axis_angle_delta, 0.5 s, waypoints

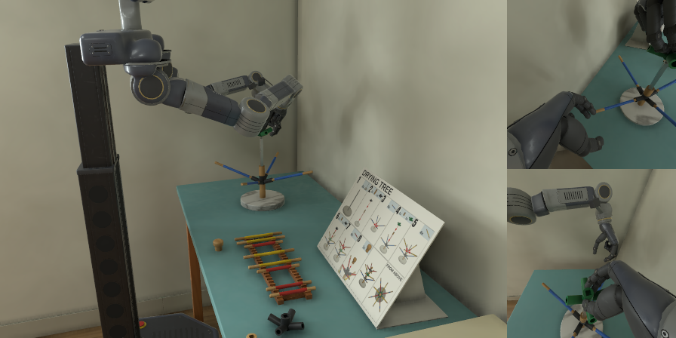R 469 188 314, -47 16 -87, 30 95 2, 17, tips 15 30 124, 24 62 126, 7 62 125, -10 43 56, -22 42 51. L 522 396 245, -31 -19 -93, -86 48 19, 43, tips 15 -18 125, 24 -76 125, 6 -76 125, -10 -40 66, -21 -39 60. Base. Camera 158 -1484 718, 15 94 -32, 99 -17 -3

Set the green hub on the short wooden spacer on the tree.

right position: -0.1 0.0 -1.1; gripper: 0.2; thumb: 0.2 1.2 -0.3; index: -0.1 -0.8 -0.3; middle: 0.0 -0.5 -0.2; ring: 0.0 0.0 0.0; little: 0.0 0.0 0.0
left position: 0.0 0.0 0.0; gripper: 4.3; thumb: 0.0 0.0 0.0; index: 0.0 0.0 0.0; middle: 0.0 0.0 0.0; ring: 0.0 0.0 0.0; little: 0.0 0.0 -0.1
base: 0.0 0.0 0.0
